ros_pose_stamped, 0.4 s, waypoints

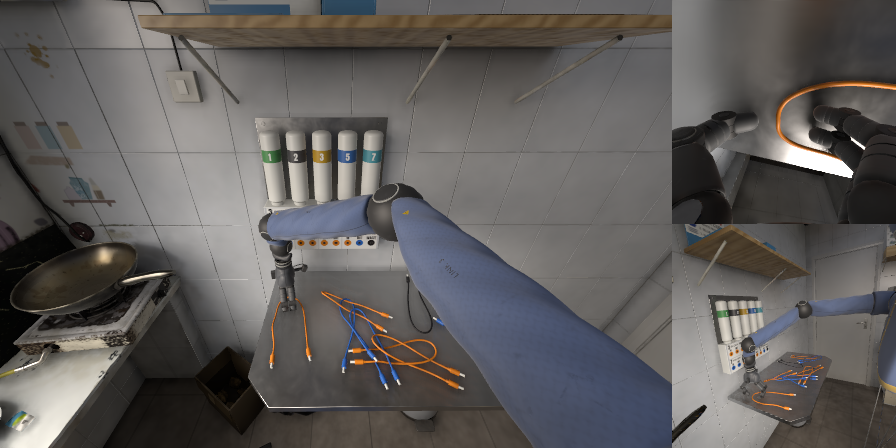R 812 290 7, 0 0 -100, -93 -36 0, 64, tips 0 -43 162, 15 45 163, -15 43 163. Base. Head 7 31. Camera 147 11 773, 85 11 -52, 13 -99 0
pose: {position: {x: 0.8123, y: 0.2900, z: 0.0067}, orientation: {x: -0.824, y: 0.566, z: -0.002, w: 0.001}}
gripper: {position: 0.0643}
thumb: {thumb_x: 0.0000, thumb_y: -0.0429, thumb_z: 0.1619}
index: {index_x: 0.0152, index_y: 0.0446, index_z: 0.1629}
middle: {middle_x: -0.0152, middle_y: 0.0432, middle_z: 0.1629}
base: {forward: 0.0000, left: 0.0000, turn_left: 0.000}
head: {pan: 0.130, tilt: 0.537}

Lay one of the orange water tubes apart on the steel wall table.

pose: {position: {x: 0.8123, y: 0.2900, z: 0.0467}, orientation: {x: -0.824, y: 0.567, z: -0.001, w: -0.004}}
gripper: {position: 0.0552}
thumb: {thumb_x: 0.0000, thumb_y: -0.0393, thumb_z: 0.1628}
index: {index_x: 0.0152, index_y: 0.0378, index_z: 0.1637}
middle: {middle_x: -0.0152, middle_y: 0.0378, middle_z: 0.1637}
base: {forward: -0.0001, left: 0.0008, turn_left: -0.001}
head: {pan: 0.129, tilt: 0.538}
